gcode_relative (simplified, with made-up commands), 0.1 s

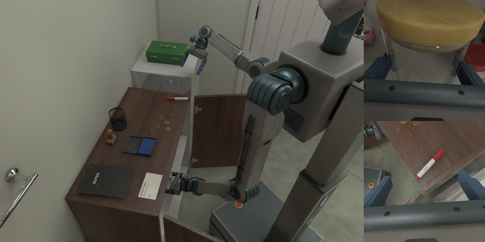R 726 64 984, -15 60 -78, 97 24 0, 110. L 424 450 569, 79 56 -24, 58 -82 0, 97. Camera -307 826 1788, 60 -41 -69, -56 -83 1

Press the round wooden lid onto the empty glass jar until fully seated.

T2 G91 G1 X7.3 Y5.7 Z-4.3 A0.0 B0.0 C0.0 S87.4
